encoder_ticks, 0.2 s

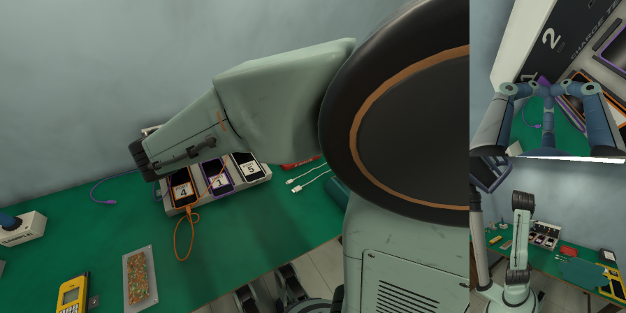R joints -34 6 115 -79 30 -86, 507 215 127, 71 -2 -70, -70 -5 -71, 0, tips 0 -4 131, 8 7 133, -7 7 133. Torso joints 112. Base. Camera 63 180 558, 62 -26 -74, -39 -92 0
1658,2117,3361,1153,2390,1070,0,0,-4,131,8,7,133,-7,7,133,112,0,0,2048

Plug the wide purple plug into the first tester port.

1663,2121,3354,1152,2387,1068,0,0,0,128,-2,-1,125,3,-2,125,112,0,0,2048
